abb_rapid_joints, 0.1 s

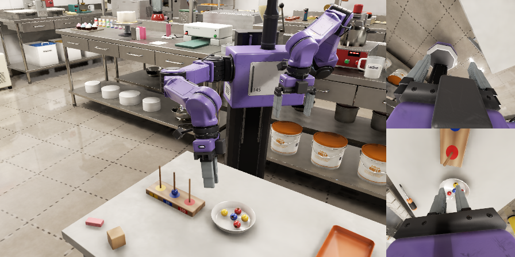R joints 95 46 91 60 -61 -95 -21, 680 -370 105, 28 7 -96, -86 46 -22, 25. L joints 144 -10 45 71 9 -91 75, 482 -66 210, 0 0 -100, 0 -100 0, 94. Torso joints 637. Camera 1368 -521 595, -89 13 -43, 14 99 1
T_ROB_R: MoveAbsJ [94.8,46.1,91.2,59.8,-61.0,-94.6,-20.6], vmax, fine, tool0;
T_ROB_R: g_MoveTo 24.9;
T_ROB_L: MoveAbsJ [144.3,-10.5,45.1,71.1,8.6,-91.5,74.8], vmax, fine, tool0;
T_ROB_L: g_MoveTo 94.0;
Set_torso [637.0];

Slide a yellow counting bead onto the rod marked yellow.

T_ROB_R: MoveAbsJ [88.2,42.5,95.4,52.4,-56.5,-86.5,-15.2], vmax, fine, tool0;
T_ROB_L: MoveAbsJ [144.1,-10.5,45.0,71.4,8.3,-90.9,74.6], vmax, fine, tool0;
Set_torso [640.1];
